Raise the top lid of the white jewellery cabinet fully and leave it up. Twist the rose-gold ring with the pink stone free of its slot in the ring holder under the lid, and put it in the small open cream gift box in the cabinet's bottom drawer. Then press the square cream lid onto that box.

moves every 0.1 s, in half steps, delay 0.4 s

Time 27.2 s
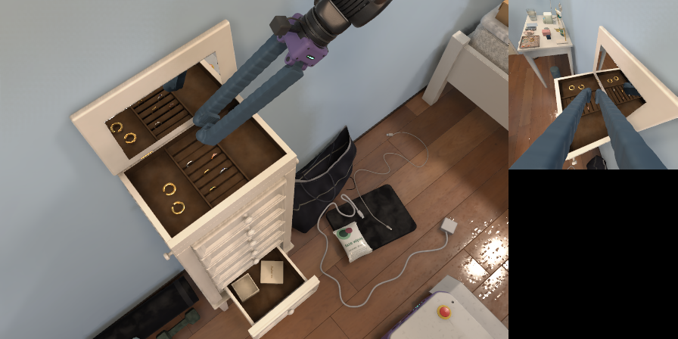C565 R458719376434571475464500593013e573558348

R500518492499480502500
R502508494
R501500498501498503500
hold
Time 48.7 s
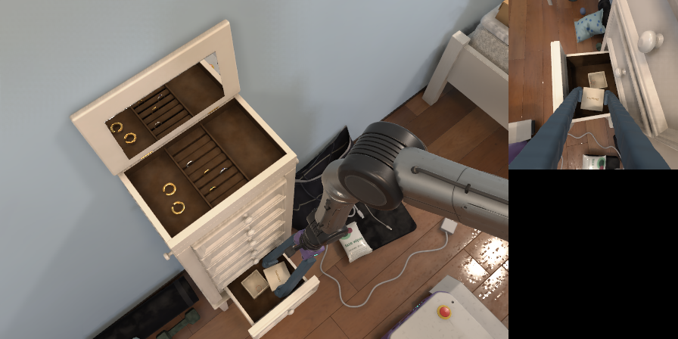C565 R491894337465593490466497594076e540688337

R482494497506536502500
R482494497506536502500
R482496497506536502500
R480496498505538504500
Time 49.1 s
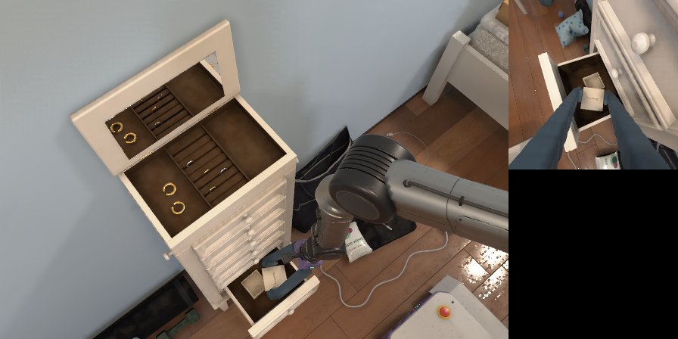C565 R488893336463593501490495599076e534687329

R480498496505538504500
R480498496504536501500
R480498496504536501500
R480496496506538502500
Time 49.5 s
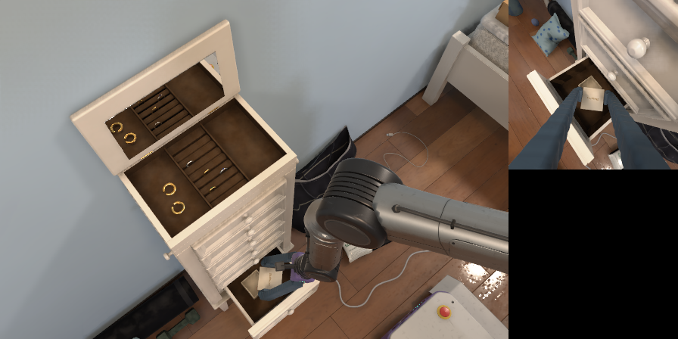C565 R484892336463592513517493598076e528688316

R480496496506538502500
R480496496506536502500
R482498497506534502500
R484498497506532502500
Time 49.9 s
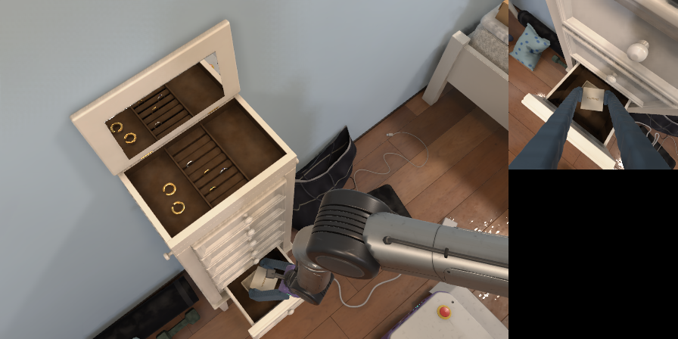C565 R479893335468591526547491588076e524689303

R486496498504528501500
R488494498502522501500
R494496498502512501500
hold
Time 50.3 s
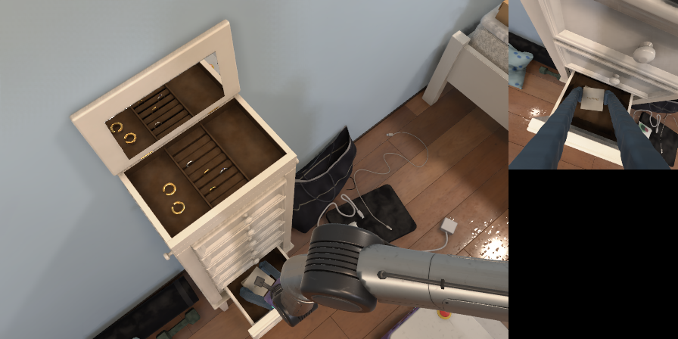C565 R475893334474590535566490575076e521692290

hold
hold
R498506499499502502500
R496512499
